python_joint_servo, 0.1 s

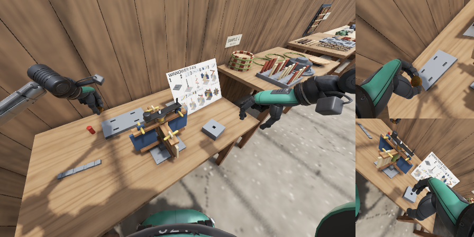R joints -1 62 23 132 84 -83 -8, 382 -282 291, 0 1 -100, 76 64 0, 50, tips 15 14 124, 24 79 125, 6 79 125, -10 40 66, -22 39 59. L joints 45 63 -35 112 45 -81 50, 531 317 240, 0 0 -100, -97 -26 0, 27, tips 15 -26 124, 24 -67 125, 6 -68 125, -10 -43 56, -22 -42 51. Torso joints 277. Base. Head -3 41. Camera 124 -6 591, 68 -4 -73, -6 -100 0
right.servo_j([-0.016, 1.082, 0.409, 2.298, 1.459, -1.451, -0.136])
right.gripper.move(0.050)
right.move_thumb(0.015, 0.014, 0.124)
right.move_index(0.024, 0.079, 0.125)
right.move_middle(0.006, 0.079, 0.125)
right.move_ring(-0.010, 0.040, 0.066)
right.move_little(-0.022, 0.039, 0.059)
left.servo_j([0.794, 1.095, -0.614, 1.949, 0.788, -1.407, 0.875])
left.gripper.move(0.027)
left.move_thumb(0.015, -0.026, 0.124)
left.move_index(0.024, -0.067, 0.125)
left.move_middle(0.006, -0.068, 0.125)
left.move_ring(-0.010, -0.043, 0.056)
left.move_little(-0.022, -0.042, 0.051)
torso.move(0.277)
base.move(0.000, 0.000, 0.000)
head.move(-0.059, 0.724)

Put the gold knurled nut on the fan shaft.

right.servo_j([-0.017, 1.081, 0.410, 2.296, 1.459, -1.451, -0.138])
right.move_little(-0.021, 0.039, 0.059)
left.servo_j([0.798, 1.090, -0.616, 1.954, 0.784, -1.416, 0.879])
left.gripper.move(0.012)
left.move_thumb(0.016, -0.041, 0.120)
left.move_index(0.023, -0.059, 0.123)
left.move_middle(0.006, -0.060, 0.122)
left.move_little(-0.021, -0.041, 0.052)
